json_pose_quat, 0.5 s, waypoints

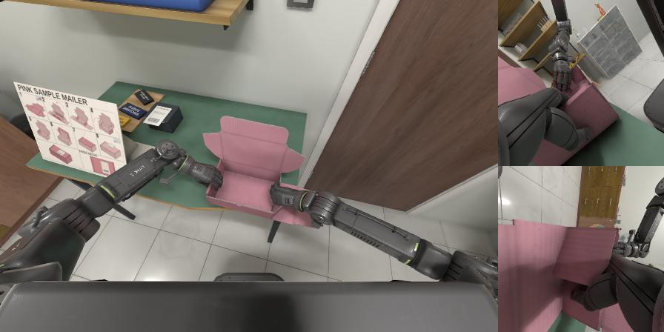R 432 -104 813, 75 4 -65, -9 99 -5, 0, tips 15 35 104, 18 45 105, 3 42 105, -11 39 101, -23 39 91. L 445 129 815, -6 -26 -96, 24 93 -26, 8, tips 13 -31 102, 18 -52 105, 4 -52 104, -10 -54 101, -23 -55 92. Base. Head 0 56. Camera 123 0 1438, 56 0 -83, 0 -100 0
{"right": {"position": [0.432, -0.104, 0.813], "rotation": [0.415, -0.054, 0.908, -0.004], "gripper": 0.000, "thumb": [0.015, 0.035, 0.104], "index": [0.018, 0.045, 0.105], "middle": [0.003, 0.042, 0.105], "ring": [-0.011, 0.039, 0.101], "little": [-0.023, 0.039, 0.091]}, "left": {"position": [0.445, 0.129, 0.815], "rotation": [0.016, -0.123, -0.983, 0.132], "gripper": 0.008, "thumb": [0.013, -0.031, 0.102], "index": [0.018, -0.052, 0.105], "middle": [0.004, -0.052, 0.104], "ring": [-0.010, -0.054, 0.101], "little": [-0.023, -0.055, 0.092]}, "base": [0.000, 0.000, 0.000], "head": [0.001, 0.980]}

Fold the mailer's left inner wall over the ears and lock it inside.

{"right": {"position": [0.432, -0.104, 0.810], "rotation": [0.420, -0.047, 0.906, -0.005], "thumb": [0.017, 0.064, 0.088], "index": [0.016, 0.028, 0.097], "middle": [0.004, 0.031, 0.098], "ring": [-0.010, 0.034, 0.099], "little": [-0.023, 0.039, 0.092]}, "left": {"position": [0.445, 0.128, 0.808], "rotation": [0.097, -0.128, -0.987, 0.008], "gripper": 0.000, "thumb": [0.015, -0.042, 0.099], "index": [0.017, -0.046, 0.103], "middle": [0.003, -0.050, 0.103], "ring": [-0.010, -0.053, 0.101], "little": [-0.023, -0.053, 0.091]}}
